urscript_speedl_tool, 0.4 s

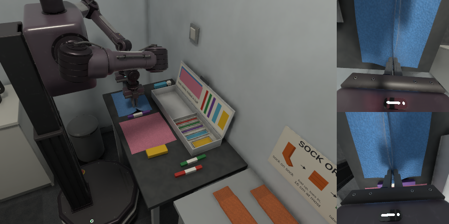R -176 807 999, 0 100 0, 91 0 41, 6. L -247 806 1154, 0 100 0, -91 0 -40, 3. Base. Camera 847, 2 65 76, 100 -3 0

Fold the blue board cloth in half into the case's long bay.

speedl(in_tool([-0.002, 0.001, -0.168, 0.00, 0.00, 0.00]), a=5) # right
rq_move(242) # right
speedl(in_tool([0.002, -0.001, -0.166, 0.00, 0.00, 0.00]), a=5) # left
rq_move(242) # left
set_base([0.000, 0.000, 0.000])
